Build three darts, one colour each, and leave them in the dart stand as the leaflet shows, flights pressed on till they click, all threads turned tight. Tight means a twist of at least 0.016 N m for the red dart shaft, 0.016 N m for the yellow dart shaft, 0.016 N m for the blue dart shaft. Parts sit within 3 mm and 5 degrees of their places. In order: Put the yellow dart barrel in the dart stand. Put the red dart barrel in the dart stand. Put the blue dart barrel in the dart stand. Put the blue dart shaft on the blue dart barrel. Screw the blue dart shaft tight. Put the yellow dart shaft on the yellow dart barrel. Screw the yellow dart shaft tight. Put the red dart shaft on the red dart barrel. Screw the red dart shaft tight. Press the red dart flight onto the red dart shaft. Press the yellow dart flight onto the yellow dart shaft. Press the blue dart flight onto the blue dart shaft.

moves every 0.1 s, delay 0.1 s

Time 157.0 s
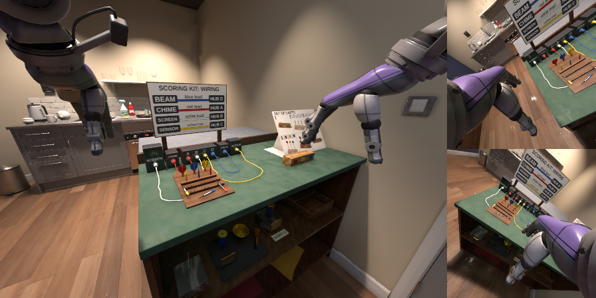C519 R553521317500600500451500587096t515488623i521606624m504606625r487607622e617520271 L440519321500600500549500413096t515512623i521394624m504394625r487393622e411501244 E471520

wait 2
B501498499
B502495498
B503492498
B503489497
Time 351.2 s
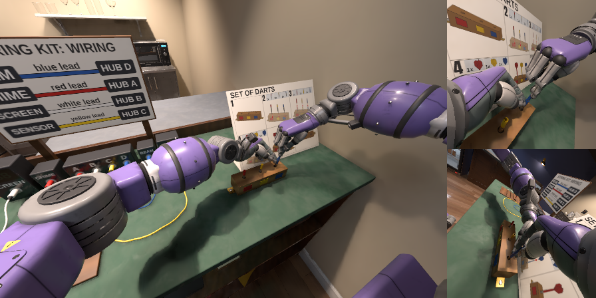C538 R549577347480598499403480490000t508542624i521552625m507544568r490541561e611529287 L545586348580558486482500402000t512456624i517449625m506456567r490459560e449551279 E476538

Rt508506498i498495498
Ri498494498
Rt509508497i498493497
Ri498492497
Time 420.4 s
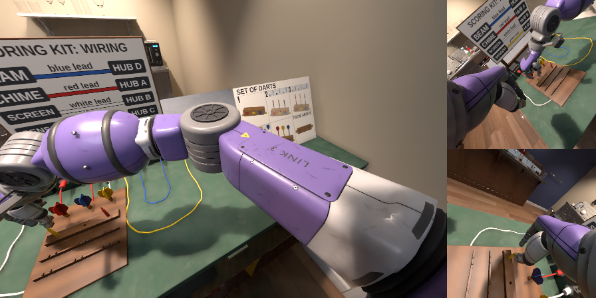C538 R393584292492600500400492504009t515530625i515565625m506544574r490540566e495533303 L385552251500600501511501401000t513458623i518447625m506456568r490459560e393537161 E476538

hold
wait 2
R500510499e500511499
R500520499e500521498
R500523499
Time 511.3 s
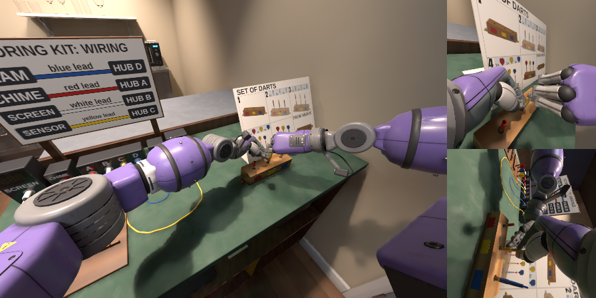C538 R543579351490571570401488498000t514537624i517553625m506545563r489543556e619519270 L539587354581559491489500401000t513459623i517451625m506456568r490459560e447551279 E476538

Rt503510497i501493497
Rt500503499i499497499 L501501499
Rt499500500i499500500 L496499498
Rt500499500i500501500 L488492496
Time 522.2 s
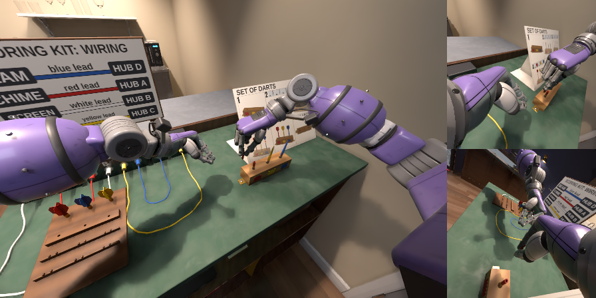C538 R518571341481598500403481485000t516537624i516554626m506544566r490542559e599549298 L492572334571570493493498400000t513462623i519452625m506456568r490459560e403532260 E476538

R524508509 L535510528501502490500
R511514504500499500500 L533509526500501491500i500497500
R503512501 L520506517500500494500
L507502506
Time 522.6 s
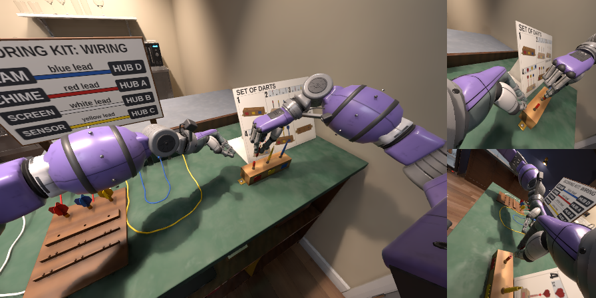C538 R529573345481598499403481483000t516537625i516554626m506544567r490542560e602547295 L508575345580560490489499401000t513462623i519452625m506456568r490459560e417542270 E476538

hold
hold
hold
Li500498500
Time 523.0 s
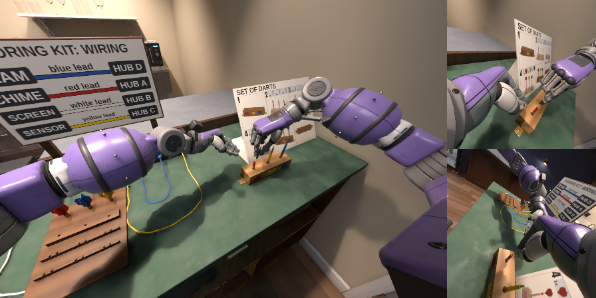C538 R529574345481598499403481483000t516537625i516554626m506544567r490542560e602548295 L510576347581558491489500401000t513462623i519452625m506456568r490459560e419544271 E476538

L506506500
L519518498
Rt500506498m500500501 L526524497
L525523497e517506508
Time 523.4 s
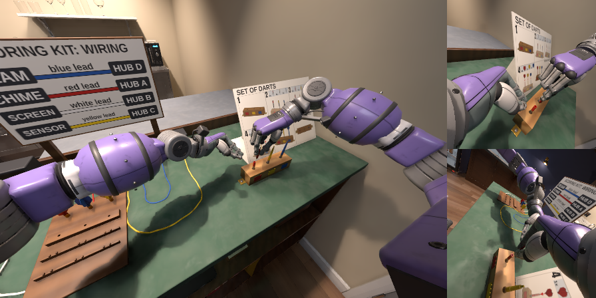C538 R529574345481598499403481483000t516537625i516554626m506544567r490542560e603548295 L515581346581558491489500401000t513462623i519452625m506456568r490459560e421545272 E476538

L518517498e513502506
L513510498e509501504
L510505499e507500503
L508503500e506500503
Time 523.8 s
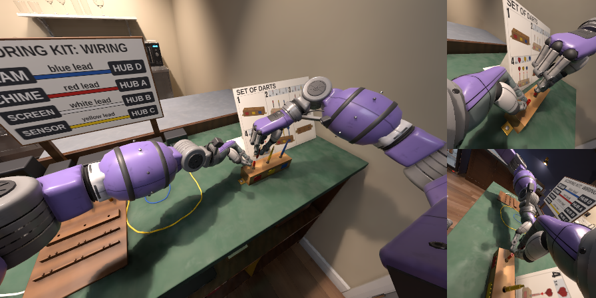C538 R529574345481598499403481483000t516537625i516554626m506544568r490542560e602547295 L522586345581558491489500401000t513462623i519452625m506456568r490459560e427547274 E476538

L505500501
hold
Li500497500
Li500497500
Li500497500
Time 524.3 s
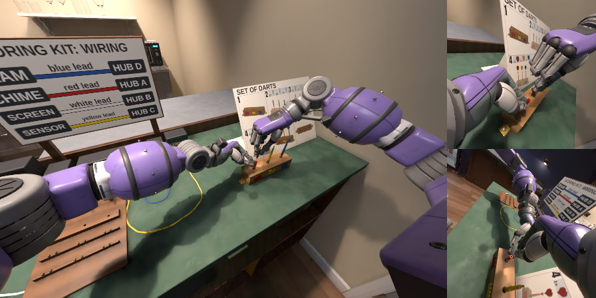C538 R529574345481598499403481483000t516537625i516554626m506544568r490542560e602547295 L524587345581558491489500401000t513462623i519452625m506456568r490459560e428547275 E476538

L502500500i500497500
L503500500i500497500
R501500500 Li500497500
Li500497500
L503500499i500497500
L504500499i500497500
Li500497500
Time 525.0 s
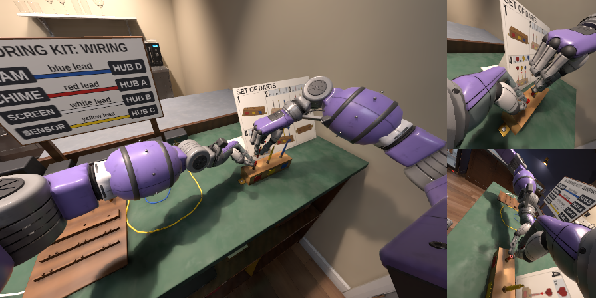C538 R529574345481598499403481483000t516537625i516554626m506544568r490542560e603547295 L524587346581558491490500401000t513462623i519452625m506456568r490459560e429547275 E476538

Li500498500
hold
L504501499i500499500
Rt499505498
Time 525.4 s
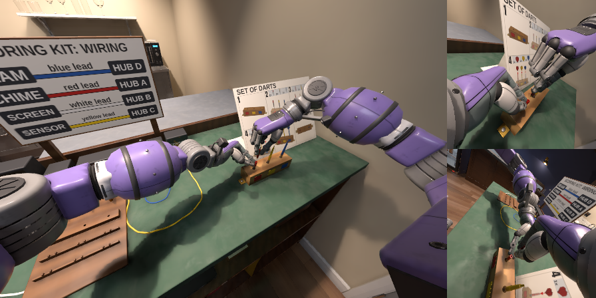C538 R529574345481598499403481483000t516537625i516554626m506544568r490542560e603547295 L525586346581558491490500401000t513462623i519452625m506456568r490459560e429546275 E476538

hold
Lt501497499i500500499
Lt501496499m500500499
Lt502495500i500501499
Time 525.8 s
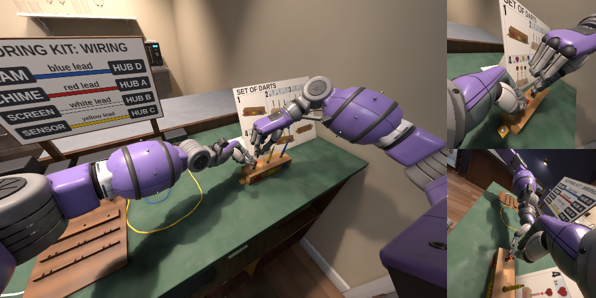C538 R529574345481598499403481483000t514537624i516554626m506544568r490542560e603547295 L525587346581558491490500401000t513461623i519452625m506456568r490459560e429547275 E476538

Li500502499
hold
R501502499499500502500 L504501498t502495499
R501506498499500505500 Li499502499
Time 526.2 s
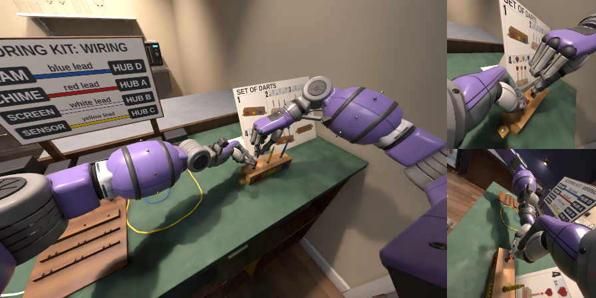C538 R529574345481598499403481483000t514537624i516554626m506544568r490542560e603547295 L525586346581558491490500401000t513460624i519453624m506456567r490459560e429547275 E476538

R502508499499500506500
R502507499499500504500 L504501498t503494499i500503499
R501504500 L504501499
R500503500 Lt504493499
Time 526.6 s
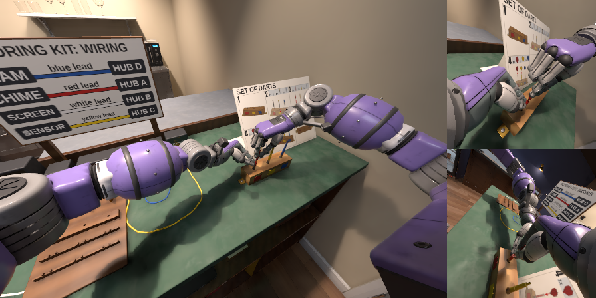C538 R529577344474597497405474484000t514537624i516554626m506544568r490542560e604548293 L525586346581558492490500401000t511461624i518452625m506456567r490459560e429547275 E476538

Li500503499
L505501498
hold
hold
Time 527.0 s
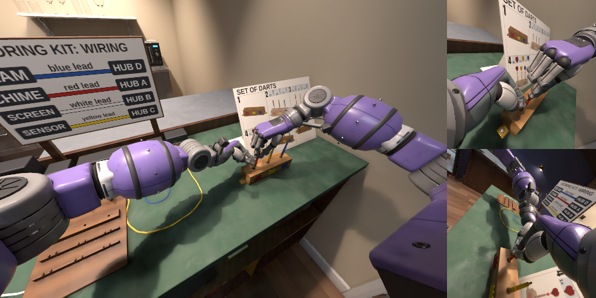C538 R529577344474597497405474484000t514537624i516554626m506544568r490542560e604548293 L525586346581558491490500401000t511459624i517452625m506456567r490459560e430547275 E476538

hold
hold
Rt501506499
R502500500
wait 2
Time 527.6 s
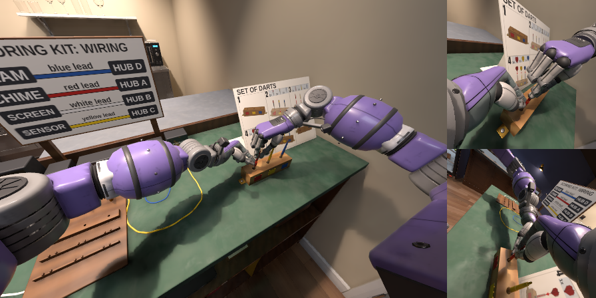C538 R529577344474597497405474484000t515537625i516554626m506544568r490542560e604548293 L525586346581558491490500401000t511459624i517452625m506456567r490459560e430546275 E476538

hold
R500502500
R500503500
hold
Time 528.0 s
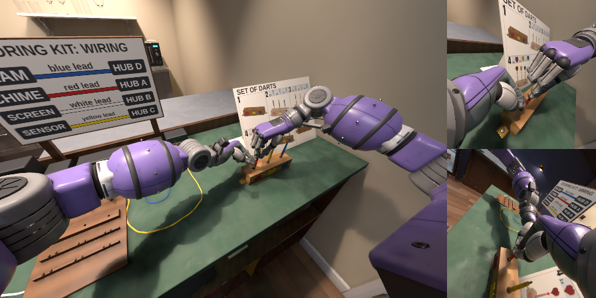C538 R529578344475597497405474484000t515537625i516554626m506544568r490542560e604548293 L525586346581558491490500401000t511459624i517452625m506456567r490459560e430546275 E476538

hold
hold
R500501500
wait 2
R501502500
Rt501507498i501494498m500500499
R501501500i501493497r500500499
Rt502508497i502491497m500500498r500500498
R500501499t502509497m500500497
Ri502490497r500501498
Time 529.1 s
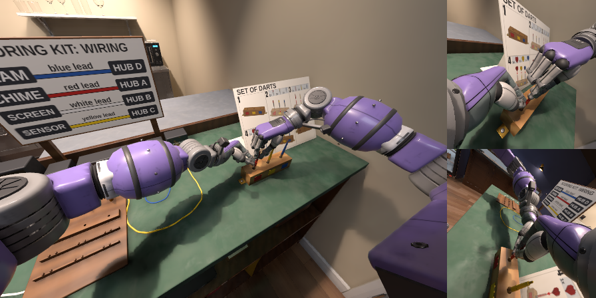C538 R529578344474597497405474484000t515538624i516554626m507544567r490542559e604549293 L525586346581558491490500401000t511459624i517452625m506456567r490459560e430546275 E476538

R500501500m500501497r500501498
Ri501491497
hold
hold
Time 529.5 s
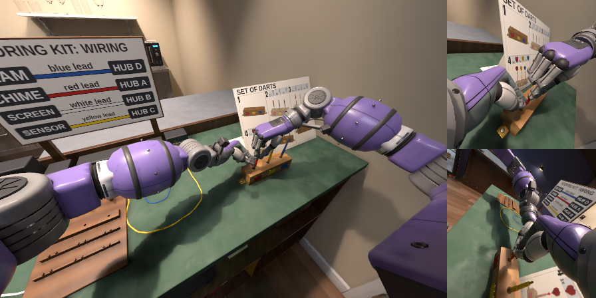C538 R529578344475597497405474484000t515538624i517554626m507545563r490543556e604549293 L525586346581558491490500401000t511458624i517452625m506456567r490459560e430546275 E476538

R501500500
R501499500
hold
R501498500t501506498i500493498
Rt501505499i500495499m500499502r500500501
Rm500499503r500499502
Ri501495498m500499503r500499503
Rt501506498m500500503
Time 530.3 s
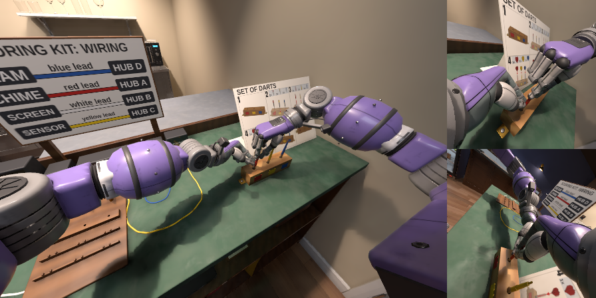C538 R529578344475597497405474484000t515537625i516554626m507544565r490542557e604548293 L525586346581558491490500401000t511458624i517452625m506456567r490459560e430546275 E476538

hold
R501501500
R501502500t502508497i501496498
Rt502509497i501495498m500500499
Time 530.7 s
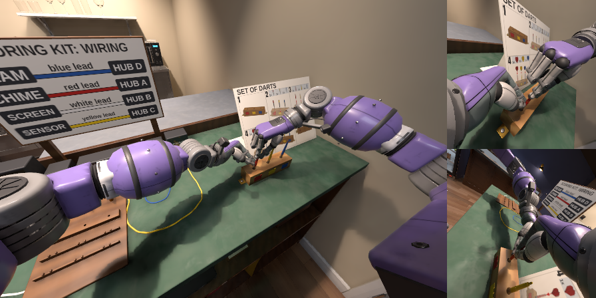C538 R529578344474597497405474484000t515536625i517553626m506544568r490542560e604548293 L525586346581558491490500401000t511458624i517451625m506456567r490459560e430546275 E476538

Ri500496498
Ri500495498r500500499
Rt501510497i501494497m500500498
Rt501508498i501495498
Rt500503500i500499500m500500501
Rt500499500i500501500r500500501
Rt500499500i499502501m500500501
Rt501498499i500502500
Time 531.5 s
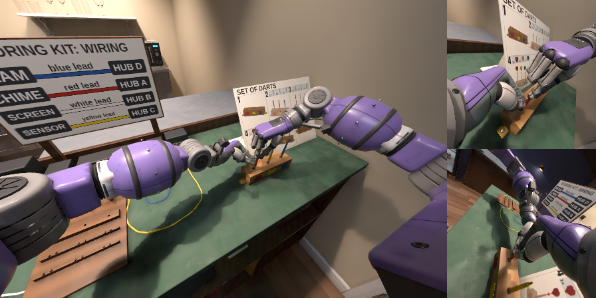C538 R529578344475597498405474484000t515536625i516554626m507544567r490542559e604549293 L525586346581558491490500401000t511458624i517451625m506456567r490459560e430546276 E476538

Rt501497499i500503500
Rt500494500i499507500m500500501r500500501
Rt500496500i499508499m500499504r500499503
Rt499499500i499505499m500499505r500499505
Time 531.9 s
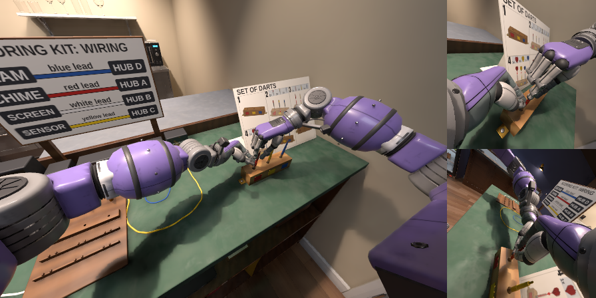C538 R529578344475597497405475484003t516532624i516557626m507544567r490542560e604549293 L525586346581558491490500401000t511458624i517452625m506456567r490459560e430546275 E476538

Rt500502500m500500505
Rm500500502r500499503
Rt500501500m500500502
Ri500499500
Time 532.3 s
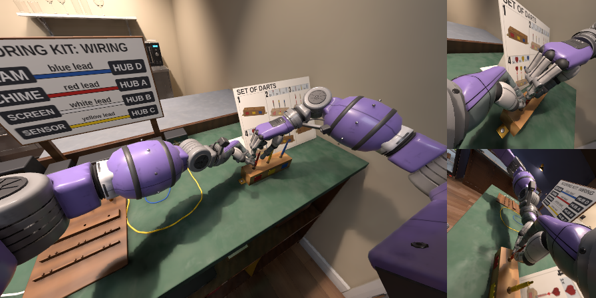C538 R529578344475597497405474484006t515532624i515562625m507543573r490540565e604549293 L525586346581558491490500401000t511458624i517452625m506456567r490459560e430546275 E476538

R500499500502500496500
R500498501504500493500
R500498501503500495500
hold
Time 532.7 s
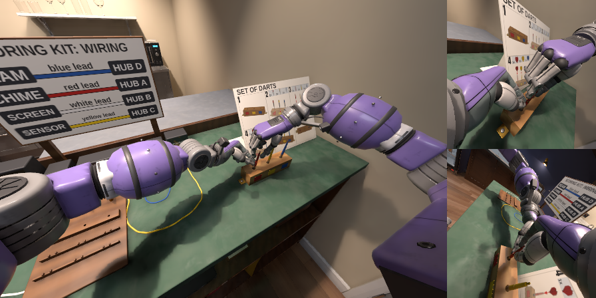C538 R529578345480598501403481483005t515532624i515561625m507543574r490540566e604548294 L525586346581558491490500401000t511458624i517451625m506456567r490459560e430546275 E476538

hold
Rt499502500i500498500
Rt500504500i501496500
Rt500504500i501496500
Rt500504500i500495500
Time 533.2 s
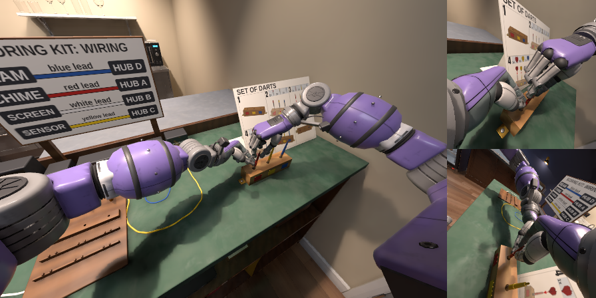C538 R529578345481598501403481483001t515535624i516559625m507543574r490540566e604548294 L525586346581558491490500401000t511458624i517452625m506456567r490459560e430546275 E476538

Rt500504500i500496500
Rt500504500i500495500
Rt500501499i500498499
Rt500505498i501494498m500500499r500501499
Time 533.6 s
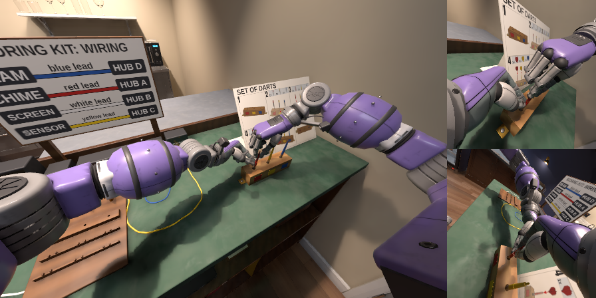C538 R529577345481598501403481483000t515537625i516555626m507543574r490540566e604548294 L525586346581558491490500401000t511458624i517451625m506456567r490459560e430546275 E476538

Rt501508497i502492496m500500497r500500497
hold
Ri501492497m500500497r500500497
Rt501508498m500500497r500500497
Rm500500497
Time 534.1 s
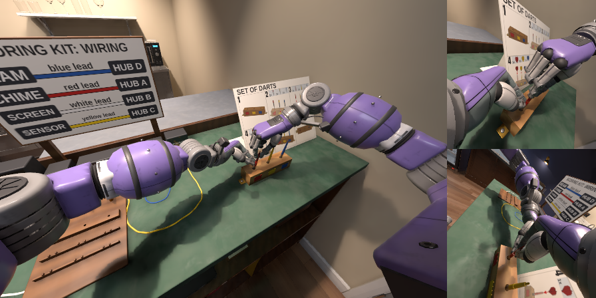C538 R529578345481598501403481483000t515538624i517555625m507543571r490540562e604548294 L525586346581558491490500401000t511458624i517451625m506456567r490459560e430546275 E476538

Rm500500497r500500497
hold
Rm500500497r500501497
hold
Rm500500497
Rm500501498r500501499
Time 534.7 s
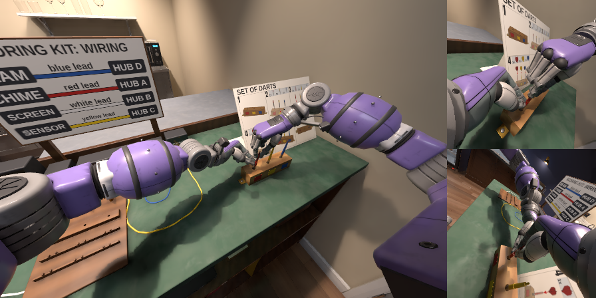C538 R529578345481598501403481483000t515538624i516555625m507544565r490541557e604548294 L525586346581558491490500401000t511458624i517451625m506456567r490459560e430546275 E476538

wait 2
Rt501504498i501496498m500499502r500499501
Rt500496500i501504500m500499503r500499502
Rt498495500i501505500r500499503
Rt496497500i504503500m500500502r500500503
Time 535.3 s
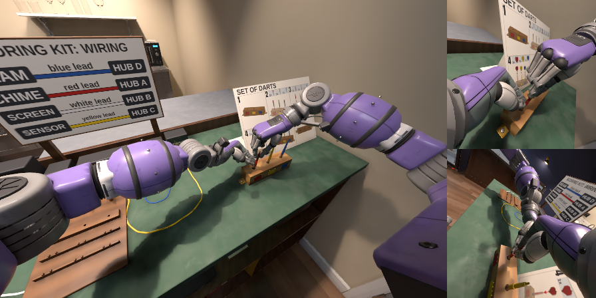C538 R529578345481598501403481483000t515536624i517557625m507544566r490541558e604548294 L525586346581558491490500401000t511458624i517451625m506456567r490459560e430546275 E476538

Rt492501500i506499500m500500502
Rt492504500i508496500m500500502r500500502
Rt495506500i505495500m500500502
Rt500507500i500494500
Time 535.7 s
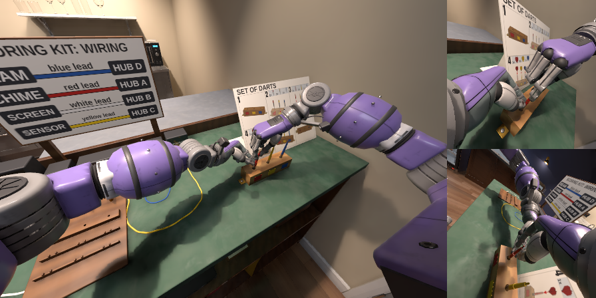C538 R529578345481598501403481483000t506536624i525556625m507544568r490541561e604548294 L525586346581558491490500401000t511458624i517451625m506456567r490459560e430546275 E476538

Rt506508499i496492498m500500501r500500501
Rt508509498i495490497m500500501
Rt509504499i497495498
Rm500500501r500499501
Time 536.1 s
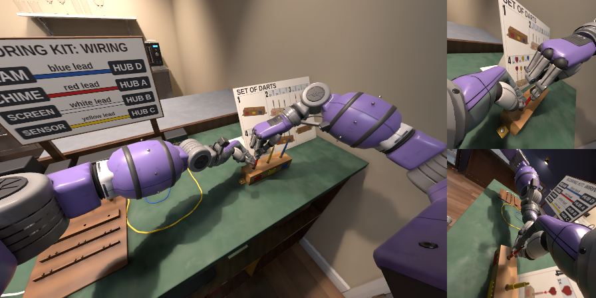C538 R529578345481598501403481483000t508542624i522552625m507544570r490541562e604548294 L525586346581558491490500401000t511458624i517451625m506456567r490459560e430546275 E476538

Rt508505499i498495498
Rr500500501
Rt508507498i498493497
Ri498492497
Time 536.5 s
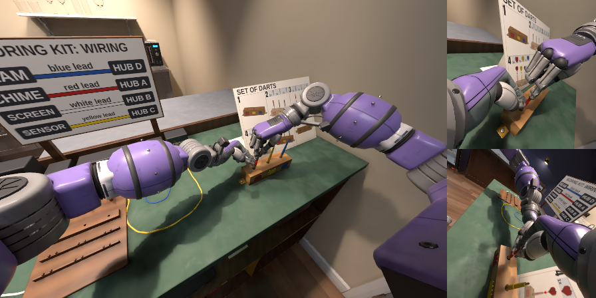C538 R529577345481598501403481483000t510540624i520553626m507544570r490540563e604548294 L525586346581558491490500401000t511458624i517451625m506456567r490459560e430546275 E476538

Rt508508497
hold
hold
Rt503498500i499501500
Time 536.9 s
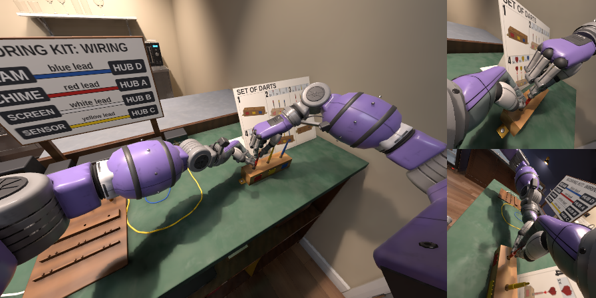C538 R529578345481598501403481483000t513539624i517555626m507544570r490540563e604548294 L525586346581558491490500401000t511458624i517451625m506456567r490459560e430546275 E476538

Rt503495500i499504499m500500501
Rt502495500i499505499
Rt498497500i502503500
Rt493500500i506500500
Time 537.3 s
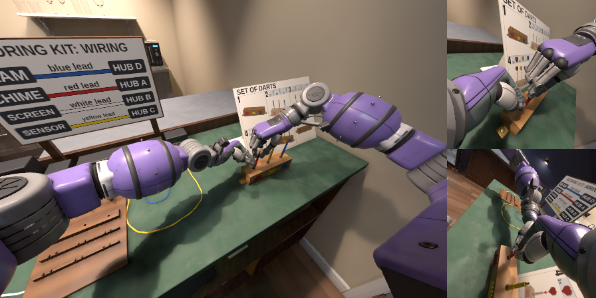C538 R529578345481598501403481483001t515534624i516558625m507544571r490540563e603548294 L525586346581558491490500401000t511458624i517451625m506456567r490459560e430546275 E476538

Rt491503500i508497500
Rt492505500i507495500
Rt498506500i503495500
Rt504508499i498492498
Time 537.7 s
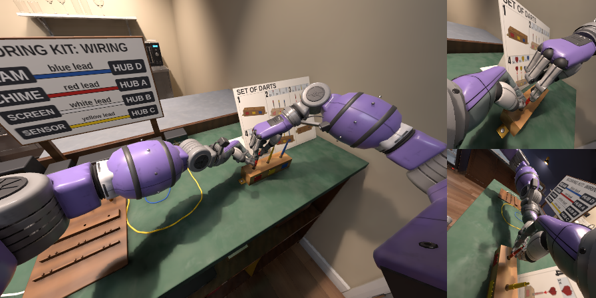C538 R529578345481598501403481483000t506537624i525555625m507544571r490540563e604548294 L525586346581558491490500401000t511458624i517451625m506456567r490459560e430546275 E476538

Rt508509498i495490497
Rt509505499i496494498
Rt508504499
Rt508505499i498495498
